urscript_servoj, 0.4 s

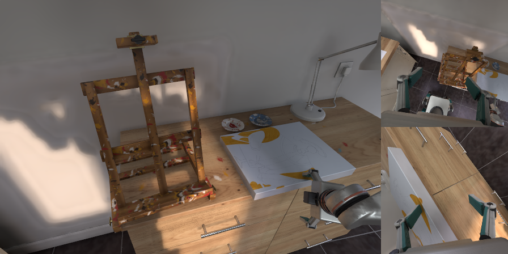R joints 31 86 -75 133 32 -77 36, 417 -505 -3, 56 -30 -77, -68 37 -64, 131. L joints 149 21 -96 93 -104 118 -145, 467 96 588, 51 4 -86, 8 -100 0, 122. Torso joints 340. Camera 124 -22 602, 77 -21 -60, -26 -96 0
servoj([0.5354, 1.4969, -1.3015, 2.3174, 0.5589, -1.3451, 0.6263]) # right
rq_move(23) # right
servoj([2.6012, 0.3709, -1.6748, 1.6229, -1.8153, 2.0517, -2.5223]) # left
rq_move(39) # left
set_torso([0.340])

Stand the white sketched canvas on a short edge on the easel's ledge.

servoj([0.4475, 1.3600, -1.3351, 2.3301, 0.4041, -1.7881, 0.9804]) # right
rq_move(60) # right
